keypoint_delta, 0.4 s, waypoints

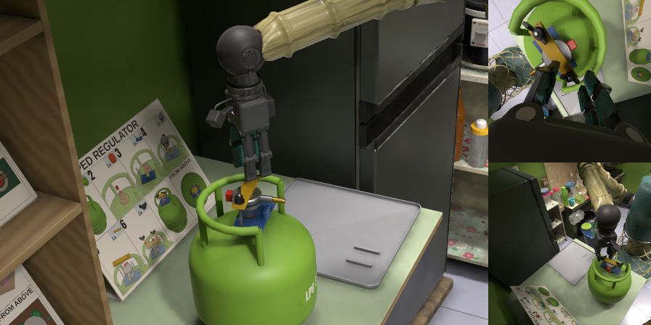R -45 809 1299, 1 100 0, -38 0 92, 45. Camera 1167, -4 53 85, 100 7 0

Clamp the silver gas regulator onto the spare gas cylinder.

R499500501522500545477501452
